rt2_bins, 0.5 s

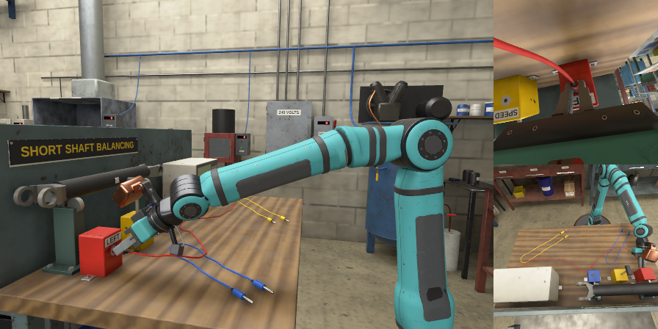R 807 172 64, 79 1 -62, -1 100 0, 12. Base. Camera 369 779 351, 21 -97 -11, -98 -21 2

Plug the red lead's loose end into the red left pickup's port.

0 129 128 128 128 127 128 198 128 128 128
